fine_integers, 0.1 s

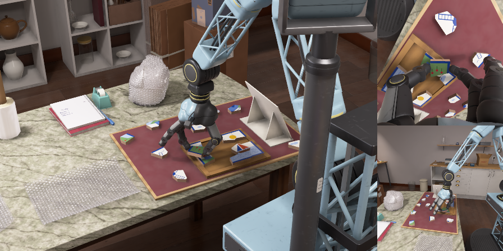R 583 15 825, 6 3 -100, 86 50 7, 43, tips 0 -35 176, 30 106 171, 0 32 178, -30 110 169. Base. Camera -690 913 1878, 70 -48 -53, -57 -82 -2
58309,1494,82481,15454,26939,882,4336,0,-3460,17575,3034,10621,17083,0,3206,17820,-3034,11049,16855,0,0,0

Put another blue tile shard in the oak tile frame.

55566,667,82438,10537,29366,967,2868,0,-3041,17453,3034,10611,17091,0,2595,17659,-3034,11493,16500,1,-1,-2
